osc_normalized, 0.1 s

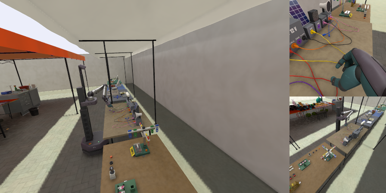R 424 -221 135, 55 3 -83, 3 -100 -2, 14, tips 15 26 124, 15 67 125, 6 43 74, -10 40 66, -22 39 60. Base. Camera 386 -2406 882, 28 92 -27, 95 -31 -5

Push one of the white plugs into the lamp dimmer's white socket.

[0.031, 0.063, 0.027, 0.051, 0.040, 0.050, 0.70, 0.000, 0.000, 0.000, 0.000, 0.000, 0.000, 0.000, 0.000, 0.000, 0.000, 0.000, 0.000, 0.000, 0.000, 0.000, 0.000, 0.000, 0.000]
